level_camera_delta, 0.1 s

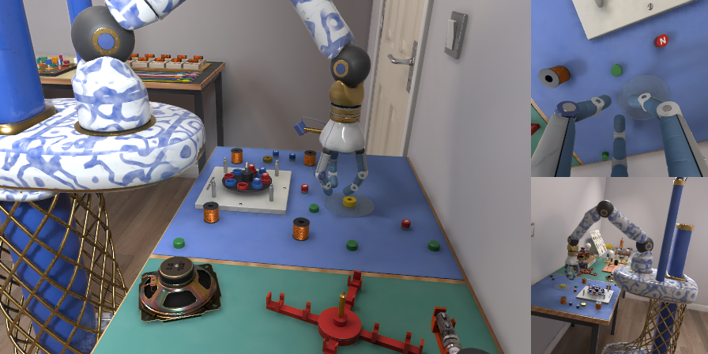R 156 403 792, -1 100 0, 81 1 58, 29, tips 0 -22 146, 20 11 147, -19 11 147. Base. Camera 471, 1 44 90, 100 -1 0

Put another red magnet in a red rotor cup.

R547509481500501499499t500500500i500500500m499500500
